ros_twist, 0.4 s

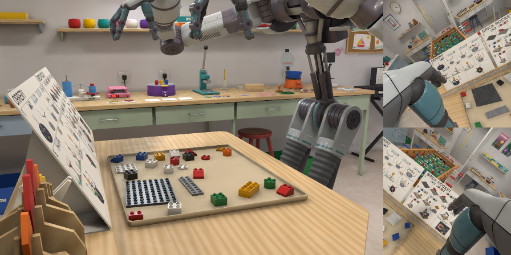R 661 -164 426, 1 0 -100, 100 0 1, 119, tips 21 -14 152, 30 130 154, 6 130 155. L 623 385 420, 2 0 -100, -100 0 -2, 119, tips 21 14 152, 30 -130 154, 6 -130 154. Camera 1064 1140 390, -42 -88 -22, -90 43 -1

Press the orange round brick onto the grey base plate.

right_twist: {linear: {x: 0.002, y: 0.001, z: -0.002}, angular: {x: -0.01, y: 0.03, z: 0.00}}
right_gripper: {position: 0.119}
right_thumb: {thumb_x: 0.000, thumb_y: 0.000, thumb_z: 0.000}
right_index: {index_x: 0.000, index_y: 0.000, index_z: 0.000}
right_middle: {middle_x: 0.000, middle_y: 0.000, middle_z: 0.000}
left_twist: {linear: {x: 0.001, y: -0.002, z: 0.000}, angular: {x: 0.00, y: 0.06, z: 0.00}}
left_gripper: {position: 0.119}
left_thumb: {thumb_x: 0.000, thumb_y: 0.000, thumb_z: 0.000}
left_index: {index_x: 0.000, index_y: 0.000, index_z: 0.000}
left_middle: {middle_x: 0.000, middle_y: 0.000, middle_z: 0.000}
